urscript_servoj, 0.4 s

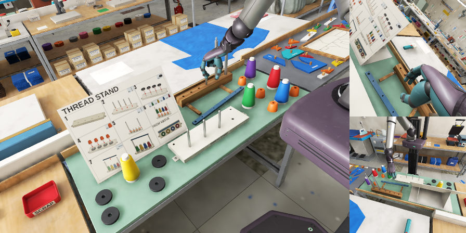R joints 14 52 11 96 -108 -17 68, 606 34 177, 0 0 -100, 81 58 0, 31, tips 15 24 124, 24 70 125, 6 70 125, -10 40 66, -21 39 60. Torso joints 845. Base. Camera -110 528 690, 71 -29 -64, -46 -88 -11
servoj([0.2389, 0.9076, 0.1889, 1.6697, -1.8843, -0.3038, 1.1885])
rq_move(174)
set_thumb([0.015, 0.024, 0.124])
set_index([0.024, 0.070, 0.125])
set_middle([0.006, 0.070, 0.125])
set_ring([-0.010, 0.040, 0.066])
set_little([-0.021, 0.039, 0.060])
set_torso([0.845])
set_base([0.000, 0.000, 0.0000])

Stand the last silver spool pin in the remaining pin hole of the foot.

servoj([0.0470, 1.0580, -0.1200, 1.2949, -2.0126, -0.4136, 1.7084])
set_ring([-0.010, 0.040, 0.067])
